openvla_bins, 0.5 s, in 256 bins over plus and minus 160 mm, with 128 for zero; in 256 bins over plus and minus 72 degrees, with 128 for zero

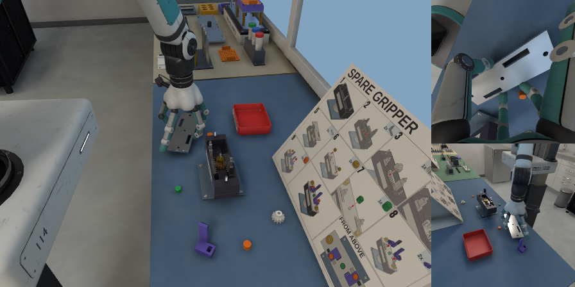R -87 -42 867, 0 77 64, 99 8 -10, 62, tips 0 -38 147, 114 -37 128, 23 33 148, -22 32 148, -113 -37 129. Camera 548, 0 -77 -64

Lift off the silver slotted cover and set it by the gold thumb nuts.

128 126 127 128 128 128 100 128 120 130 127 128 130 130 132 129 126 133 130 129 129 129
